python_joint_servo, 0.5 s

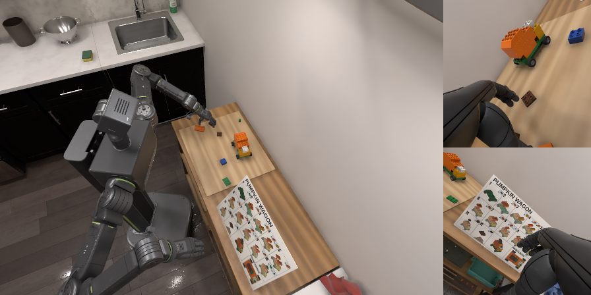R joints 124 99 -92 131 -79 81 -170, 359 -338 1152, 0 0 -100, 91 42 0, 81, tips 13 -10 103, 18 89 104, 3 90 105, -11 90 102, -24 88 86. L joints 88 117 -116 130 55 -34 28, 320 431 904, 1 0 -100, -100 1 -1, 76, tips 12 5 104, 20 -83 105, 5 -83 105, -8 -34 55, -18 -33 50. Torso joints 741. Base. Camera 480 -496 2068, -4 55 -83, 99 10 2
right.servo_j([2.171, 1.735, -1.613, 2.281, -1.372, 1.407, -2.972])
right.gripper.move(0.081)
right.move_thumb(0.013, -0.010, 0.103)
right.move_index(0.018, 0.089, 0.104)
right.move_middle(0.003, 0.090, 0.105)
right.move_ring(-0.011, 0.090, 0.102)
right.move_little(-0.024, 0.088, 0.086)
left.servo_j([1.538, 2.034, -2.017, 2.274, 0.954, -0.588, 0.488])
left.gripper.move(0.076)
left.move_thumb(0.012, 0.005, 0.104)
left.move_index(0.020, -0.083, 0.105)
left.move_middle(0.005, -0.083, 0.105)
left.move_ring(-0.008, -0.034, 0.055)
left.move_little(-0.018, -0.033, 0.050)
torso.move(0.741)
base.move(0.000, 0.000, 0.000)

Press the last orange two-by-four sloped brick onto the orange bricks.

right.servo_j([2.170, 1.737, -1.614, 2.283, -1.375, 1.405, -2.972])
left.servo_j([1.393, 2.136, -2.037, 2.235, 1.120, -0.393, 0.167])
left.move_thumb(0.013, 0.006, 0.104)
left.move_little(-0.017, -0.033, 0.050)
